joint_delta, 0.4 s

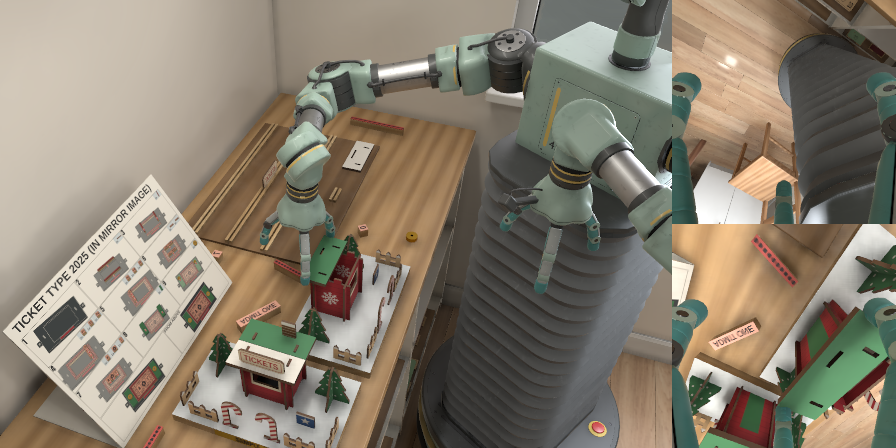R joints 69 50 -69 98 -147 119 65, 513 -315 143, 4 -5 -100, -50 87 -6, 141, tips 0 -77 147, 69 39 146, -69 39 146. L joints 99 27 -74 135 -112 122 -22, 310 89 317, 0 0 -100, 0 -100 0, 142, tips 0 82 147, 71 -41 147, -71 -41 147. Torso joints 398. Base. Camera 1062 436 1053, -48 -56 -67, -76 65 0

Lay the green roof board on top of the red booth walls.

R498499500499500498501485t500500500i468495504m531497504 B500500500
